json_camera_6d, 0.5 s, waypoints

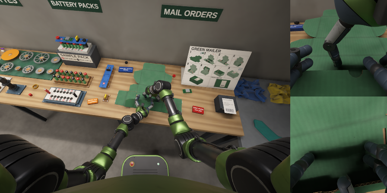R 51 13 982, 6 39 92, 96 23 -16, 79, tips 0 -48 146, 12 48 147, -12 47 148. L 1 16 945, 17 -73 66, 98 22 -1, 80, tips 0 48 146, 12 -49 147, -12 -49 146. Base. Head 0 60. Camera 878, 0 -50 -87
{"right": {"position": [0.051, 0.013, 0.982], "rotation": [0.279, -0.889, 0.363, 0.958, 0.234, -0.163], "gripper": 0.079, "thumb": [0.000, -0.048, 0.146], "index": [0.012, 0.048, 0.147], "middle": [-0.012, 0.047, 0.148]}, "left": {"position": [0.001, 0.016, 0.945], "rotation": [0.137, -0.643, -0.753, 0.976, 0.218, -0.009], "gripper": 0.080, "thumb": [0.000, 0.048, 0.146], "index": [0.012, -0.049, 0.147], "middle": [-0.012, -0.049, 0.146]}, "base": [0.000, 0.000, 0.000], "head": [0.001, 1.050]}

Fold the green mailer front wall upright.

{"right": {"position": [0.086, -0.042, 0.957], "rotation": [-0.036, -0.977, 0.210, 0.965, -0.088, -0.246], "gripper": 0.081, "thumb": [0.000, -0.050, 0.145], "index": [0.012, 0.049, 0.147], "middle": [-0.012, 0.049, 0.147]}, "left": {"position": [0.001, 0.025, 0.955], "rotation": [0.156, -0.649, -0.745, 0.973, 0.229, 0.004], "gripper": 0.085, "thumb": [0.000, 0.054, 0.145], "index": [0.012, -0.049, 0.147], "middle": [-0.012, -0.048, 0.147]}, "base": [0.000, 0.000, 0.000], "head": [0.001, 1.050]}
